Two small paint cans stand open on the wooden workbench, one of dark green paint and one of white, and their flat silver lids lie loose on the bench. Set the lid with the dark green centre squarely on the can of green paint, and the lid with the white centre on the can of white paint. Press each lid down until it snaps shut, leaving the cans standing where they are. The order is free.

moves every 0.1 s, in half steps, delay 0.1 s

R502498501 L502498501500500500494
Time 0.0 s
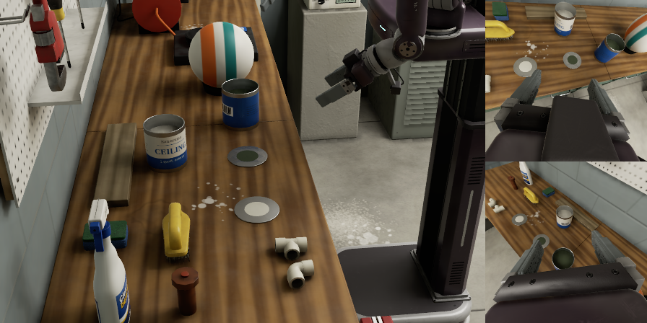C532 R500645689443558441420478555094e573556727 L544673604426562526530496595094e589568591

L495506497505492498500
L483518489513478497494
L475526483517470498500
L473530479518468496494
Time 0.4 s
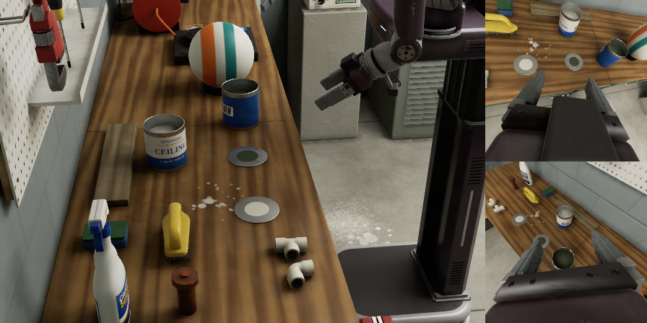C532 R500645689444558441420478555094e574555726 L541676602424561521518488598082e586572589

L473530479519466494500
L473530482519466494494
L476528481518466496500
L476528481518466496495
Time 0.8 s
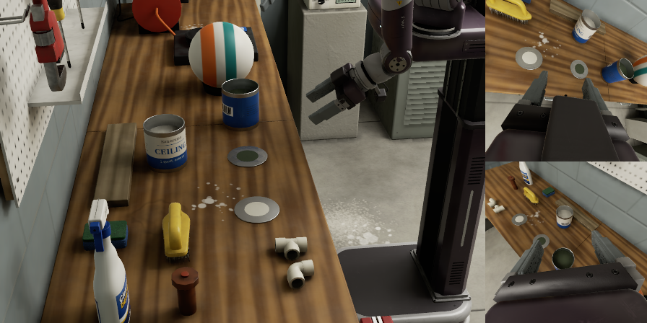C532 R500645689444558441420478555094e574555726 L535683597422562512493474596070e579579588

L476528481518466496500
L476530481518468496494
L476530481518468496500
L474528480518466496494
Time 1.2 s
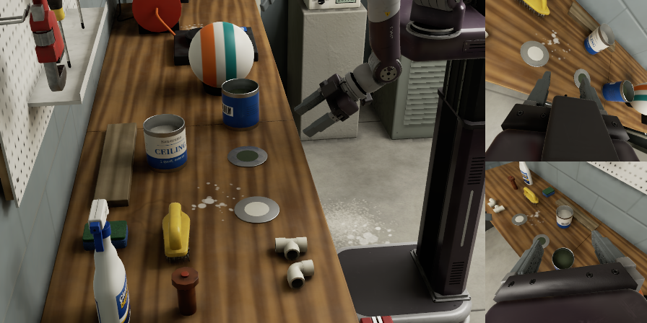C532 R500645689444558441420478555094e574555726 L529690593422563502470461587059e572585589

L476528481518466496500
L478530482518466496494
L478530482518468496500
L476528481518468496494
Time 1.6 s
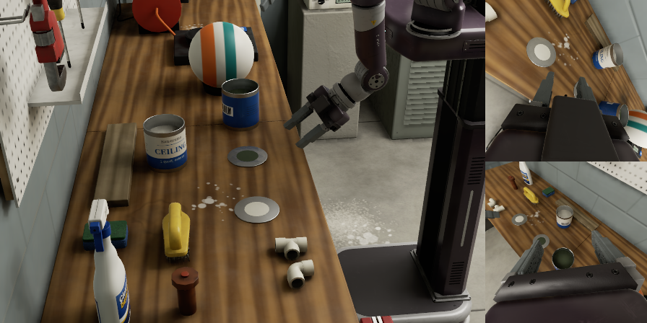C532 R500645689444558441420478555094e574555726 L523697588425566493450451571047e566590591

L476528481518466496500
L478530482519466494494
L478530482519468494500
L478528482518468496494
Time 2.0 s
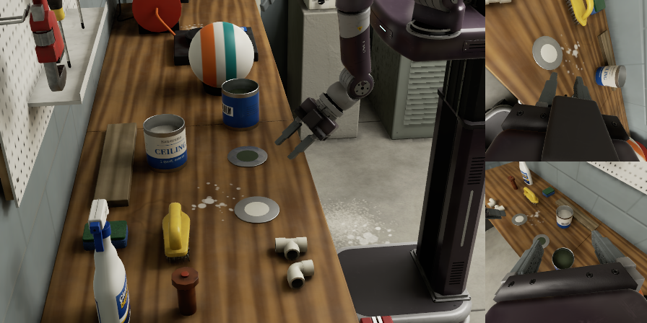C532 R500645689444558441420478555094e574555726 L518703584430570485433444549035e560594594

L478528482518468496500
L478528482518468496495
L477530484518468496500
L477530484518466496494
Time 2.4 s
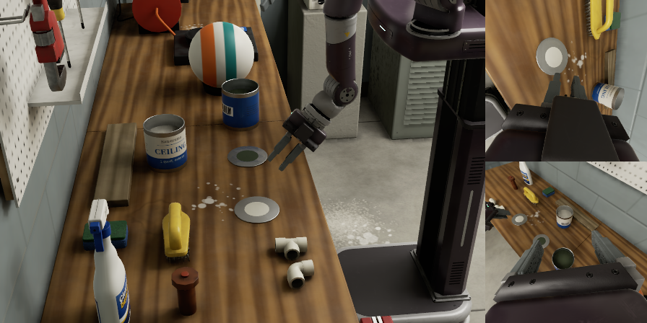C532 R500645689444558441420478555094e574555727 L512710580436574479423441524024e555598596

L479530485518466496500
L479528485518468496494
L479530485518468496500
L477530484518468496496
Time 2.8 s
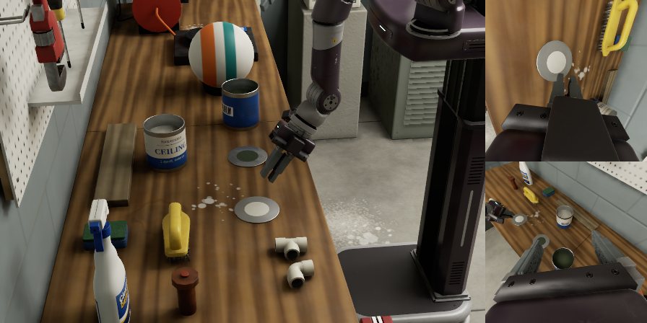C532 R500645689444558441420478555094e574555727 L507717576444579475419441496012e551603597

L477530484518468496500
L479528485519468494494
L481526485518470496500
L483522489515474497500
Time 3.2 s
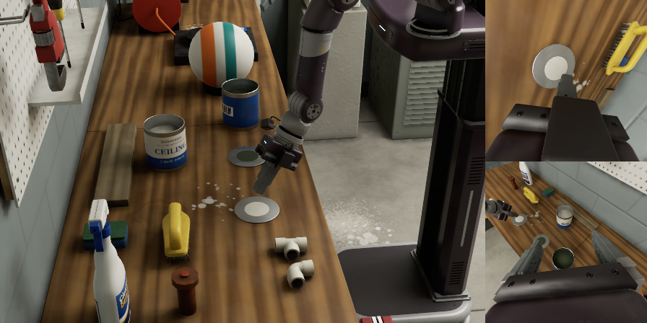C532 R500645689444558441420478555094e574555727 L502724572453584475421447469000e548609598

L488516492510480498500
L492510494507486499500
L496504498504492500500
L500500500
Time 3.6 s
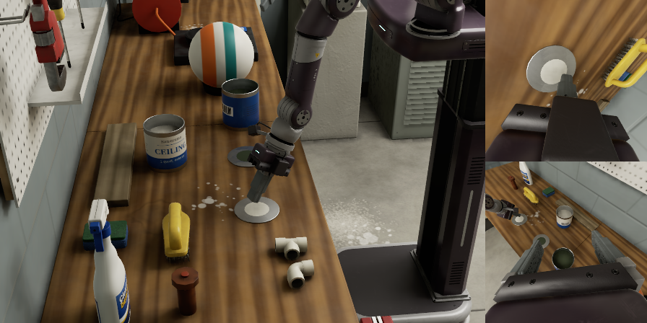C532 R500645689444558441420478555094e574555727 L500727571456586475425450457000e547612598

L500498500
L502498501500500500500
L502498501
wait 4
L503496504
hold
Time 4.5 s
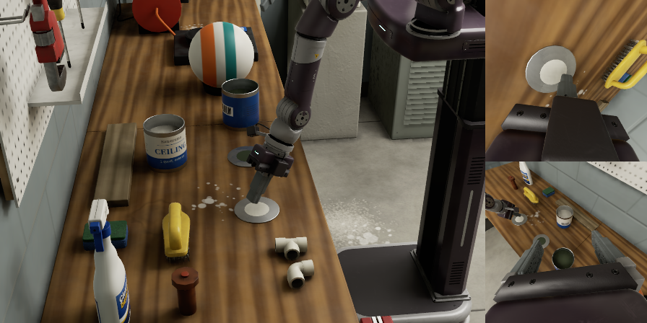C532 R500645689444558441420478555094e574555727 L500727571456587475425450457000e547612598

L504496502
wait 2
L498516499
L495532497
L496532498500498500500
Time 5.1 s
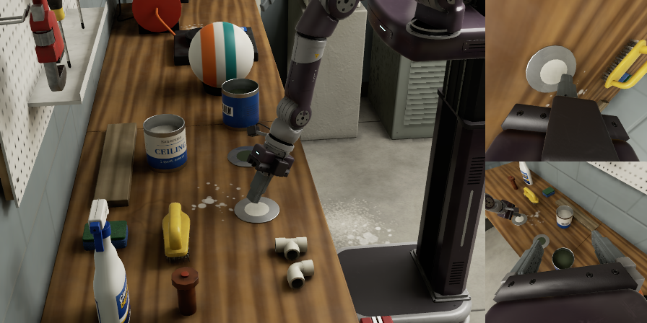C532 R500645689444558441420478555094e574555727 L499729570457587475425450457000e547616597

L502522501
L516510504
L536504505
L558504505497506505500
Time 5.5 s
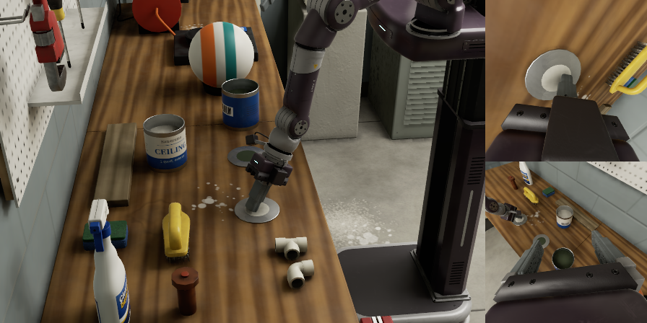C532 R500645689444558441420478555094e574555727 L501733570456586475425450457000e548618597

L576504505494510512500
L584504507492512516500
L586504508492512516500
L586504508494512515500
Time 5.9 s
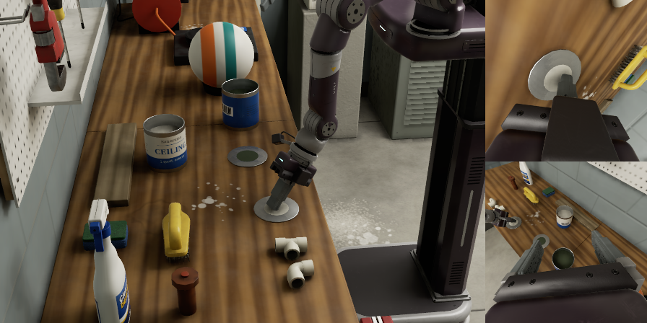C532 R500645689444558441420478555094e574555726 L516733572446580474428440465000e555618591

L583504509494512515500
L574502509494510515500
L564502511496508512500
L544502507496506507500
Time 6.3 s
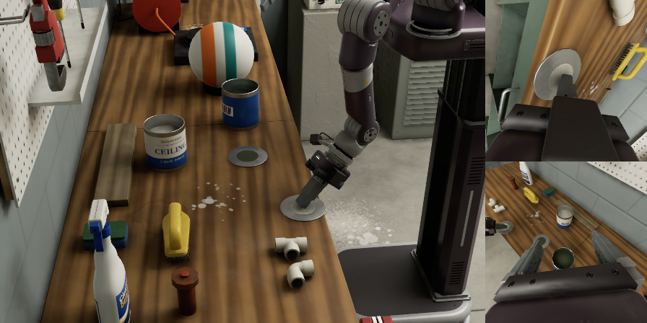C532 R500645689444558441420478555094e574555727 L532733573435572474433431473000e566623582

L530502507498504504500
L516502504
L510504503500502500500
hold
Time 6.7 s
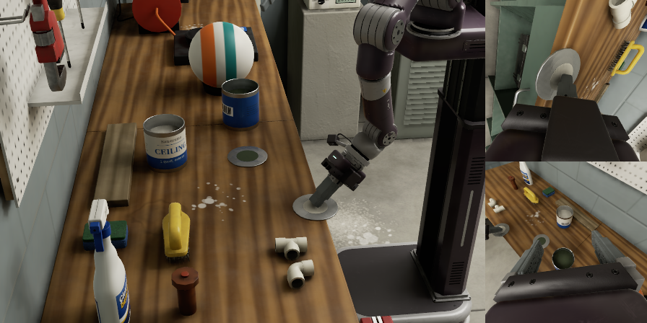C532 R500645689444558441420478555094e573555726 L537733574433569475435428476000e570625579

hold
hold
L505482503498504512500
L508462502493506526513
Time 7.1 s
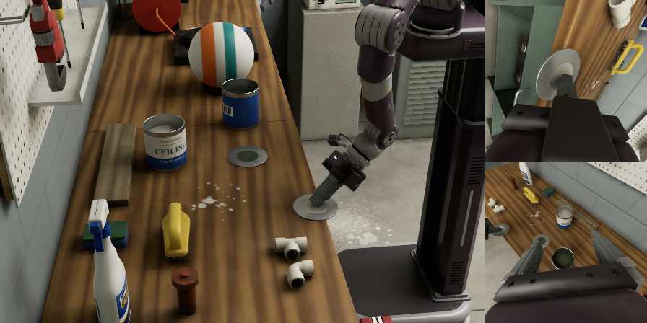C532 R500645689444558441420478555094e573556726 L537732574431568475436427477000e571625578

R504498502 L516458499492508532500
L529470504492508534524
L540480505491508536500
L546486506491508536512
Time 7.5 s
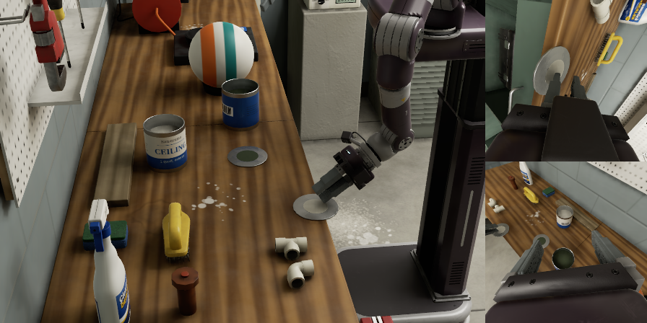C532 R500645689444558441420478555094e574555727 L542726574417550476453413485024e586632572

L546488506491508536500
L545492505492506537508
L538504504492506537500
L531514505492508534500
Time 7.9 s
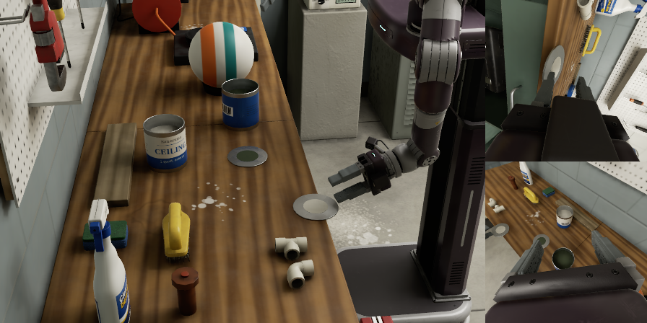C532 R500645689444558441420478555094e573556727 L551724575406525478476403493044e606646570

L522524505492506529500
L513530505493504526500
L507526504495504518500
L505516503497502510500
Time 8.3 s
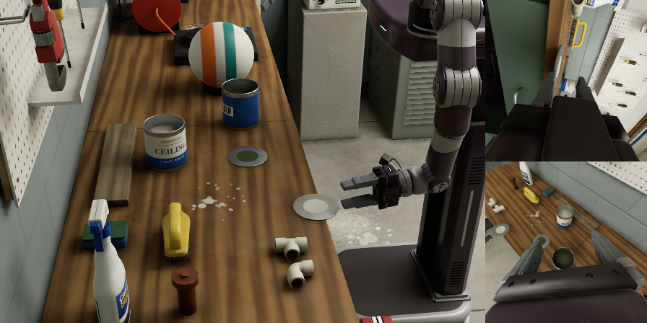C532 R500645689444558441420478555094e573556727 L556730576402504482496400499044e614661576

L504508502497500505500
L501504503499500502500
L501500503
L501498503500500500500
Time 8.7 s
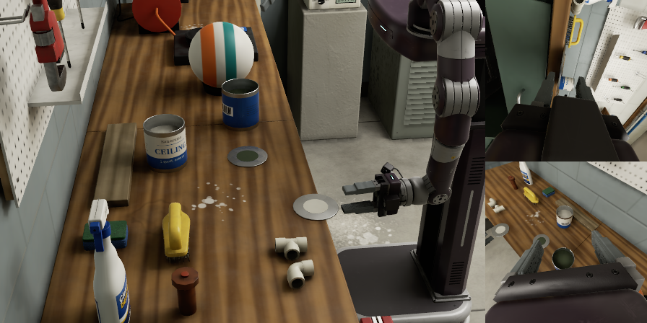C532 R500645689444558441420478555094e573556727 L556732576402500483500400500044e614664577

hold
hold
L479510498500500500486
L460520495500500500480
L462516496
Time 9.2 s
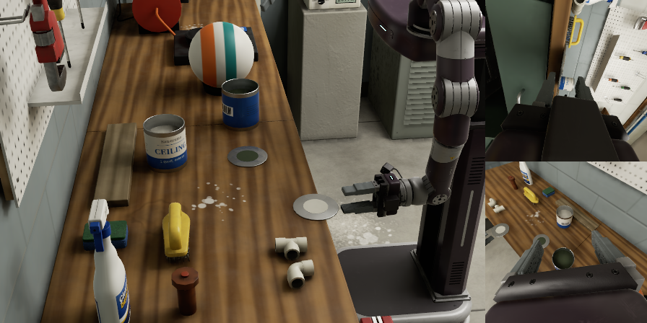C532 R501645689443558441420478555094e574556727 L553733576401500483500400500024e609666578

L479506498
hold
hold
hold
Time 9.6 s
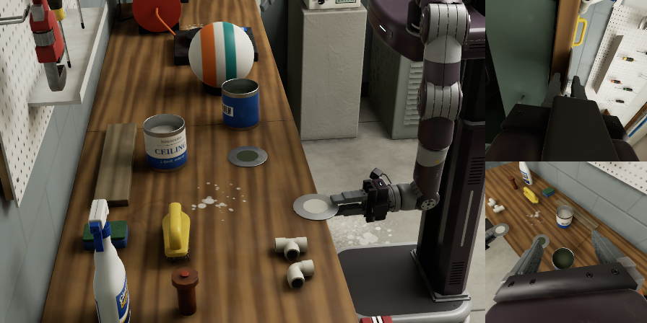C532 R500645689444558441420478555094e573556727 L549735575402500483500400500024e606667579

L502498501500500500476
hold
hold
hold
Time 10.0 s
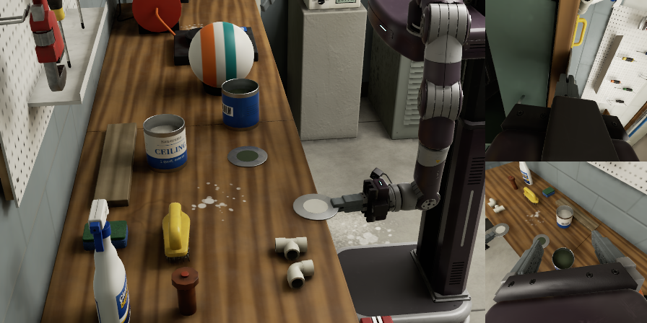C532 R500645689444558441420478555094e573556727 L549735575402500483500400500003e606667579

L501496503
L501476503
L495456504
L469444520500504500500
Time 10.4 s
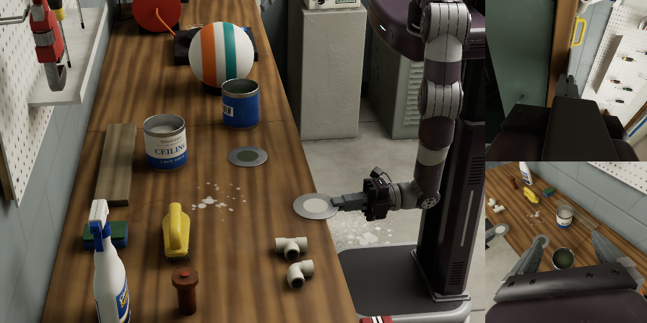C532 R500645689444558441420478555094e573556727 L549732575402501482499400500003e605662577

L442438538499508502500
L427436546499510502500
L425436549499510502500
L425438549499510502500
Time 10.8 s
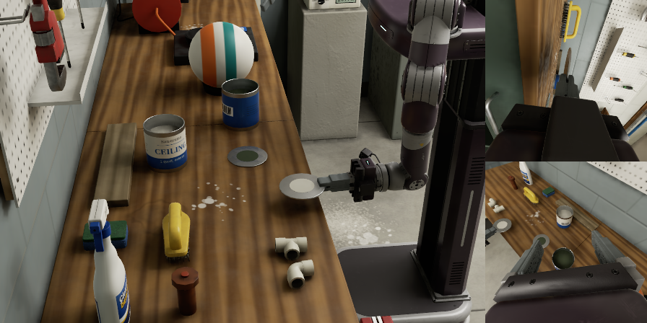C532 R500645689443558441420478555094e573556727 L537719582401501487499400500003e587651577

L426440547499510502500
L425444549499510502500
L425450549499510502500
L424456551499510502500
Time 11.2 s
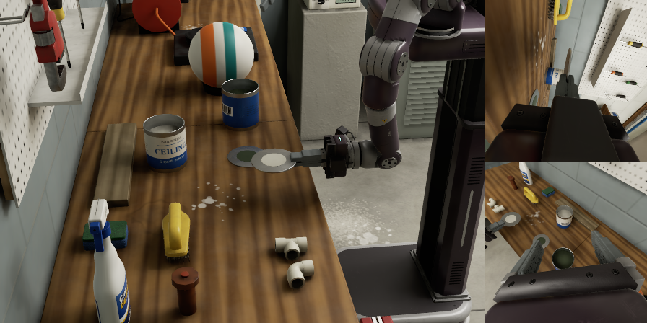C532 R500645689443558441420478555094e573556727 L520708592400501494499400500003e567639586

L422462550500510500500
L420468551500508500500
L419474553500510500500
L419482553500510500500
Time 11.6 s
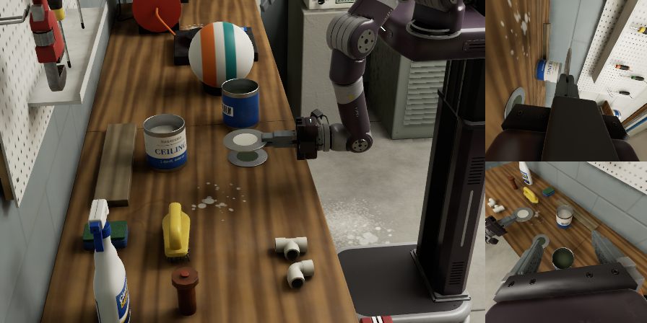C532 R500645689443558441420478555094e574555727 L502700602400500501500400500003e553632599

L414488553500510500500
L412494553500510500500
L413498554500510500500
L413502554498510499500
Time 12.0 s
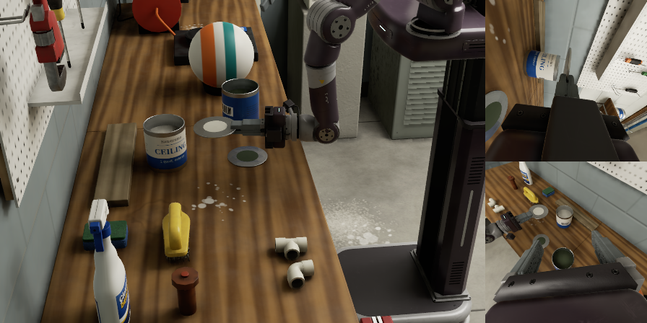C532 R500645689443558441420478555094e574555727 L483698613400500508500400500003e545630611

L413504554498510499500
L423506548501510498500
L437504539501508498500
L458502525498506499500
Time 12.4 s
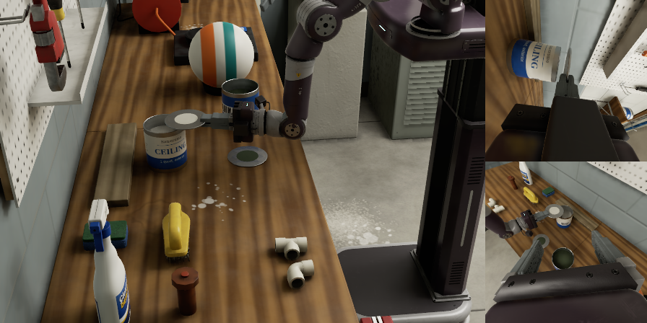C532 R500645689444558441420478555094e574555727 L465699624401500515500400499003e541634620

L474500516
L487500507
L495500504
hold
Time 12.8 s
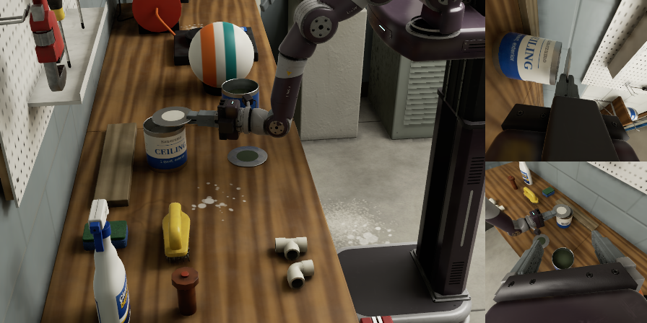C532 R500645689444558441420478555094e574555727 L460699627401500517500400500003e541635622

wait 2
L501498498
L501500498
L496510495502502501500
L491520495
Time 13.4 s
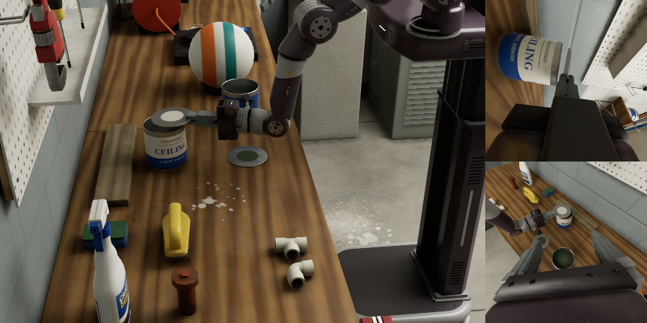C532 R500645689444558441420478555094e574555727 L459700627401500517500400500003e541637621

L493520496
L499512497500500500511
hold
hold
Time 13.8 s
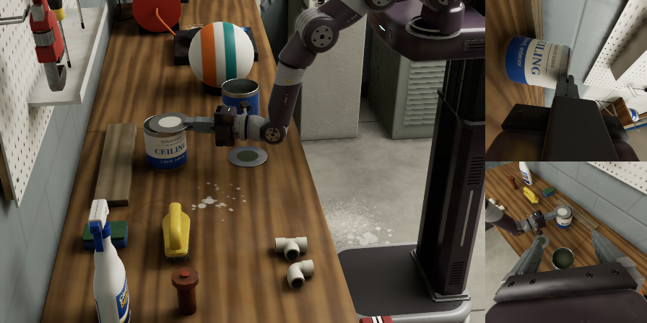C532 R500645689444558441420478555094e574555727 L458704626402500518500400499014e542641621

hold
L506498501
L524498497
L540494492499500497500
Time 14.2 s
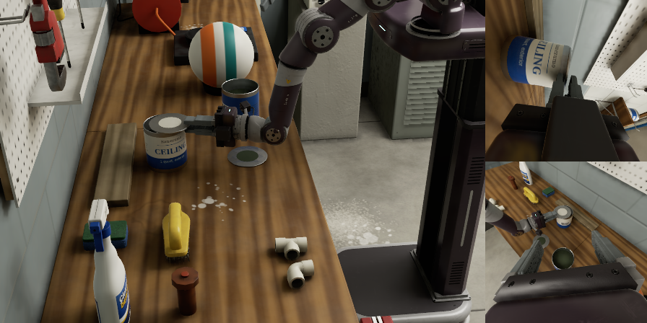C532 R500645689444558441420478555094e574555727 L460704626402500518500400500014e542640620

L531480493497500485500
L510466498495498475496
L489466503494496468500
L478476507495496466497
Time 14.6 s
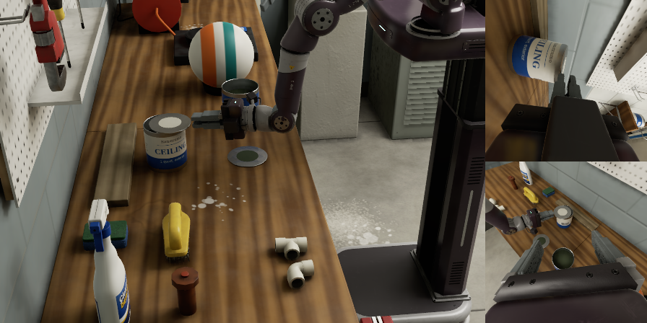C532 R500645689444558441420478555094e574555727 L462699625403516516484401502010e540624620

L469484509495494466500
L464492508493492465495
L465498507495490466500
L469502507495490466500
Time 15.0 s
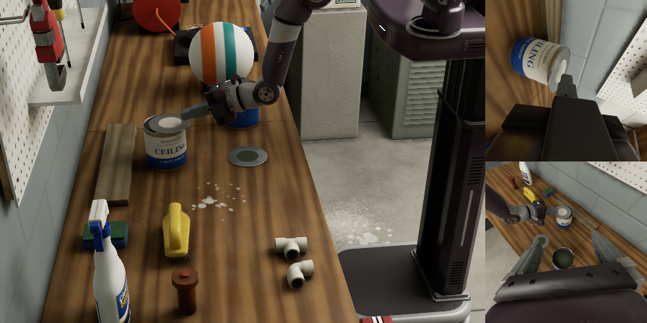C532 R500645689444558441420478555094e574555727 L455698627409540510461408504000e538613625

L472504506497490467500
L477508506498492465500
L479512505498492465500
L481514506497492467500
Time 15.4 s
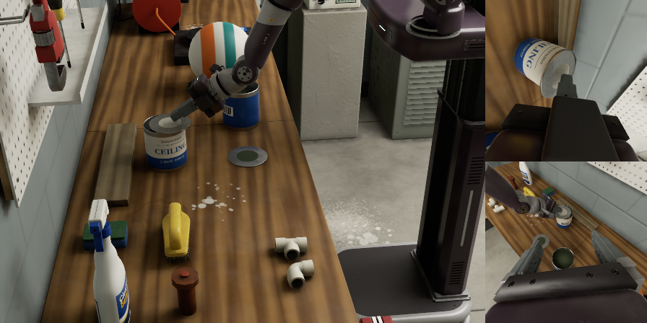C532 R500645689444558441420478555094e574555727 L449699628421561504439421502000e537609629

L489516503498494479500
L497514501
L503510499
hold
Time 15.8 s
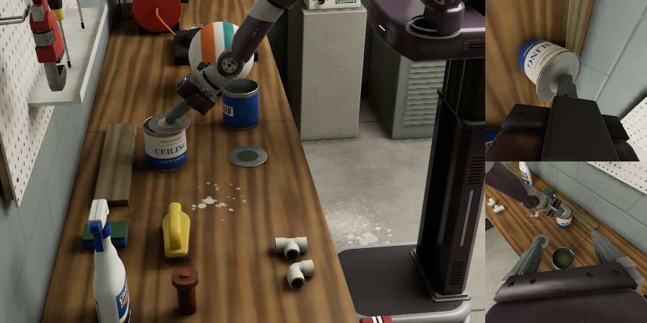C532 R500645689443558441420478555094e574555727 L447702628426568501432426501000e536611630

hold
hold
L495506502
L482504504
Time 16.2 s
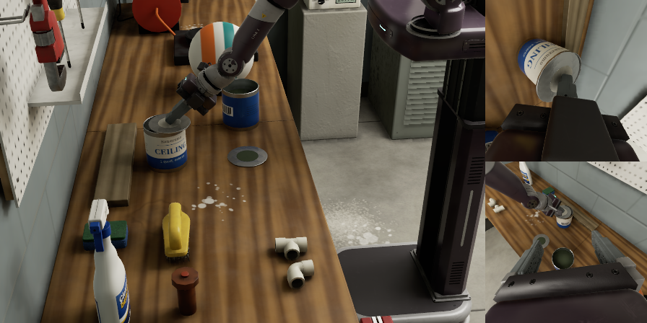C532 R500645689444558441420478555094e574555727 L446702628426568501432426501000e536612630

L482504504
L487504503
L495504502
L499504502
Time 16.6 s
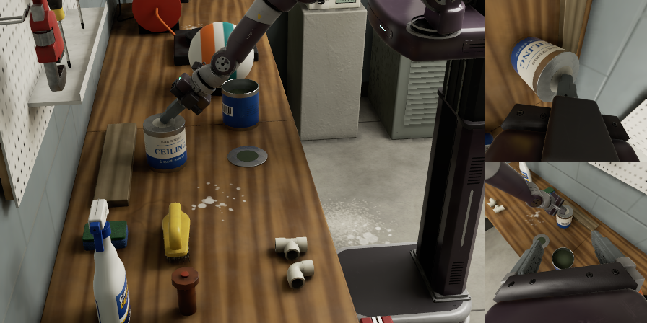C532 R500645689444558441420478555094e574555727 L443702629427568501432427501000e535614631

hold
hold
hold
L502512501
L502520501
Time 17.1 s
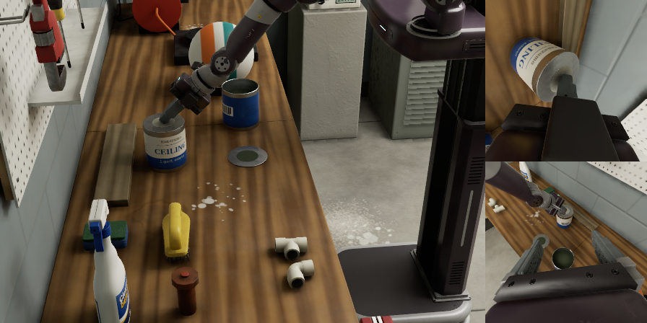C532 R500645689444558441420478555094e574555727 L443702629426568501432426501000e535615631

L502528501
L502534501
L503536499
hold
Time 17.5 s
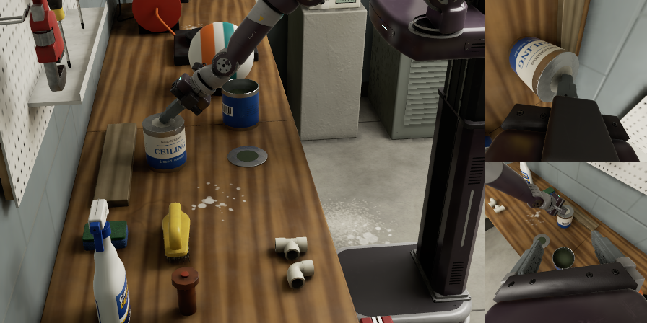C532 R502645689443558441420477555094e573556727 L443702629425566501434425501000e535616631

R492502498
hold
L502534501
L502520501
L504506502
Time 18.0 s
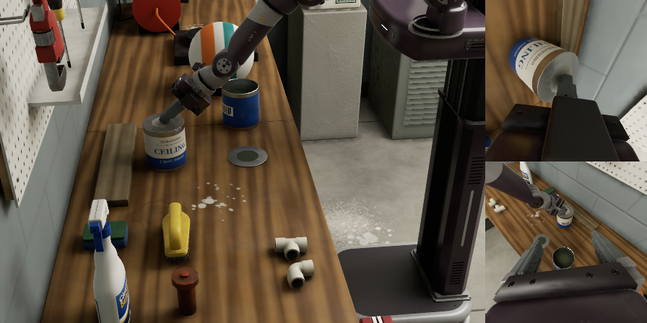C532 R501645689443558441420477555094e573556727 L443702629425566501434425501000e535616631

L506504501
L511502501
L512502499
hold
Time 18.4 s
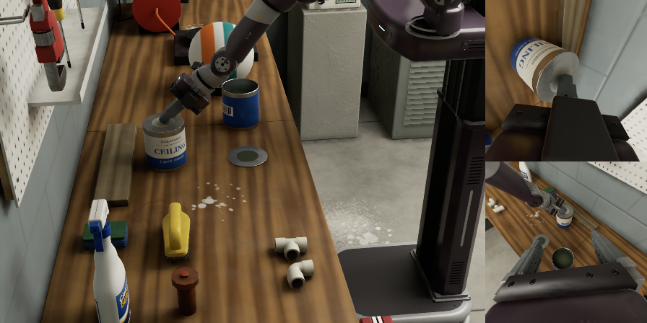C532 R500645689444558441420478555094e574555727 L443702629426568501432426501000e535614631

L509502500
hold
hold
hold
L520484501500500496500
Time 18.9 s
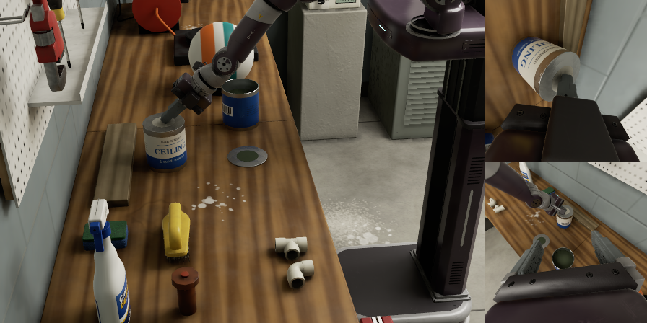C532 R500645689444558441420478555094e574555727 L444702629426568501432426501000e535613631

L541470503500500491500
L566474507500500487500
L592498509500500482500
L605516511499500479500
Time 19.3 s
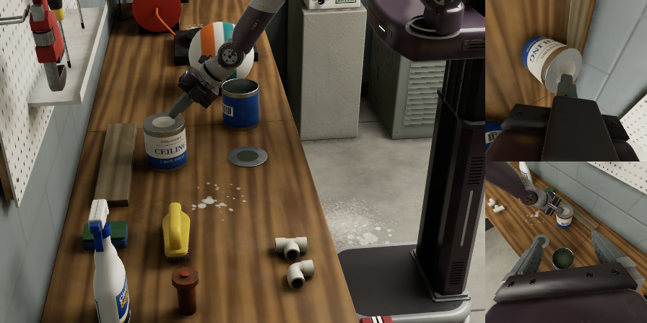C532 R500645689444558441420478555094e574555727 L453698630432573501427432501000e538601631

L607526510499500479500
L601536509499500479500
L595548508498500481500
L586562508499500484500
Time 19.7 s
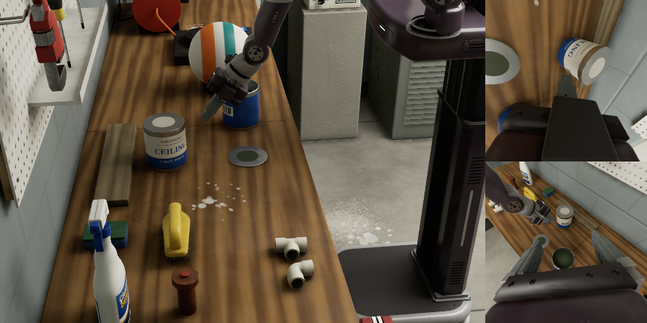C532 R500645689444558441420478555094e574555727 L474705632443582501418443501000e541597633

L580570507500500487500
L569568506499500488500
L556558504500500491500
L538540504501500494500
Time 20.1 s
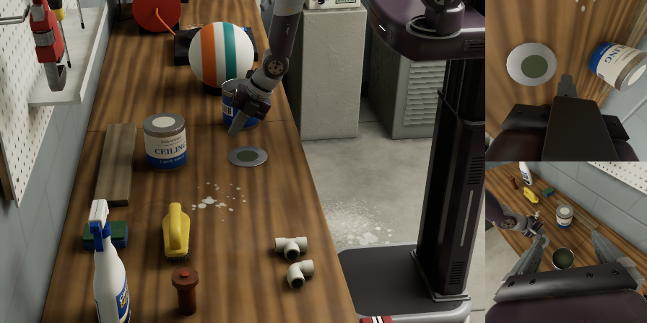C532 R500645689444558441420478555094e574555727 L489719634451587501413451501000e540604634

L526526502
L515514501499500497500
L508506502
hold
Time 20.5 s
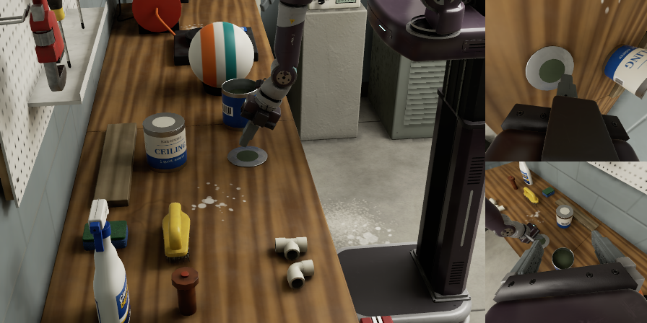C532 R500645689444558441420478555094e574555727 L494725634453588501412453501000e540607634

hold
L503498499
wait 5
L501498498
hold
hold
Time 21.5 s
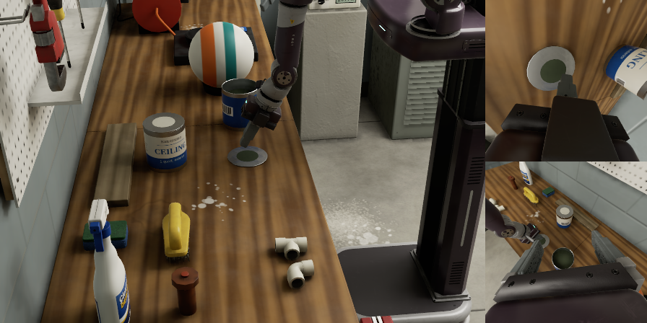C532 R500645689444558441420478555094e574555727 L494725634453588501412453501000e540607634

hold
L496526498500498500500
L490552497
L492548498
